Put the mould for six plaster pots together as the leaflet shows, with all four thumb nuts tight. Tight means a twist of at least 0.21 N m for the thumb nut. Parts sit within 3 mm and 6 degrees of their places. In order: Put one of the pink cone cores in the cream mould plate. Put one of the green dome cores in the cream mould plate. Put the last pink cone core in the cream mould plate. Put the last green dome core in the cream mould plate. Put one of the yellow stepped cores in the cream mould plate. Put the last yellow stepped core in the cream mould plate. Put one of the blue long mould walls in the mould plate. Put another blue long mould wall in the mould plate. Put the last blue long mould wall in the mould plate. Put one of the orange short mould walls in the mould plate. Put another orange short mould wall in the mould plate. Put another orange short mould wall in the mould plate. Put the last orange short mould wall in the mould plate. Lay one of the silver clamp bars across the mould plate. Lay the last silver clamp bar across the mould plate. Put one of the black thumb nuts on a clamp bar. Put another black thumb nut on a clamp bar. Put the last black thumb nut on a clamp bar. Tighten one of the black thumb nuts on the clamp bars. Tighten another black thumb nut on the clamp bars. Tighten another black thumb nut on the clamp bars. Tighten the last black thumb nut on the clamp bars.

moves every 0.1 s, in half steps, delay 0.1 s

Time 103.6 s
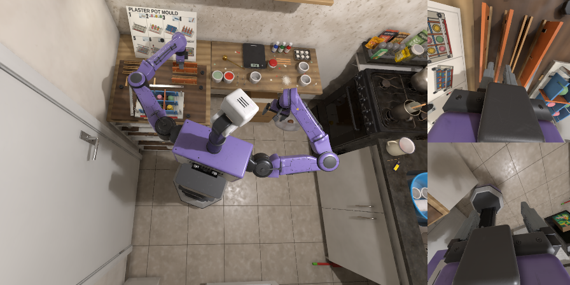C573 R608746362500600500594500465094e651710293 L474781462500600500499500400024e426728393

L500502500
L500514500
L500526497e498514499
L498534496e498520499
L500534497
L498526499
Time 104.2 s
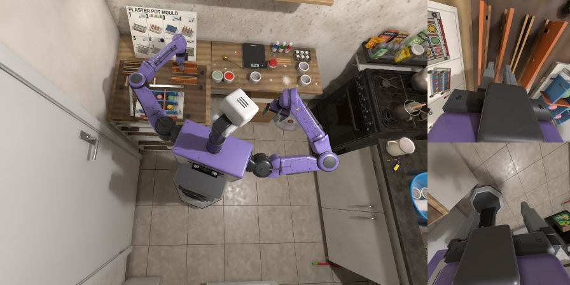C573 R608746362500600500594500465094e651710293 L474784462500600500499500400024e426729393

hold
hold
hold
hold
L500500500500498500476
hold
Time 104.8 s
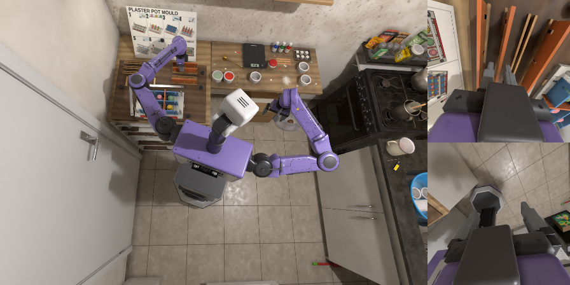C573 R608746362500600500594500465094e651710293 L474787462500600500499500400024e426731393

hold
L500500500500500500500
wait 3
L498476499
L496448495500504500500
L486408482500514500500
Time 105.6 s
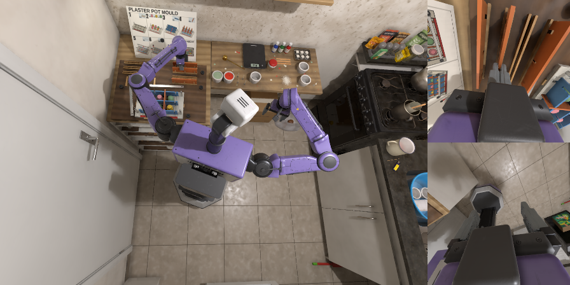C573 R608746362500600500594500465094e651710293 L474787462500600500500500400005e426731393

L475384461500528500500
L453386432500552500500
L434404405500572500500
L418432383498590499500
L409454371497598500500
